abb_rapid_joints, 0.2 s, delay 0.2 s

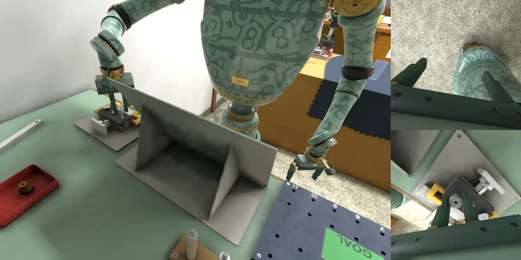R joints 30 62 -42 113 95 -105 -153, 378 -345 888, 0 0 -100, 72 -70 0, 24. L joints -33 25 -12 86 30 -52 57, 79 333 587, 0 0 -100, 51 -86 0, 110. Torso joints 383. Base. Camera 818 139 1277, -72 -32 -61, -44 90 4
T_ROB_R: MoveAbsJ [30.0,62.2,-42.5,112.9,94.6,-105.4,-153.0], vmax, fine, tool0;
T_ROB_R: g_MoveTo 24.3;
T_ROB_L: MoveAbsJ [-32.7,24.7,-11.8,86.3,30.0,-51.9,57.4], vmax, fine, tool0;
T_ROB_L: g_MoveTo 110.0;
Set_torso [382.8];
Set_base [0.0,0.0,0.0];

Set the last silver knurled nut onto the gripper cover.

T_ROB_R: MoveAbsJ [29.2,61.5,-42.6,111.7,93.1,-104.2,-154.2], vmax, fine, tool0;
T_ROB_R: g_MoveTo 0.0;
Set_base [-0.1,0.0,0.0];
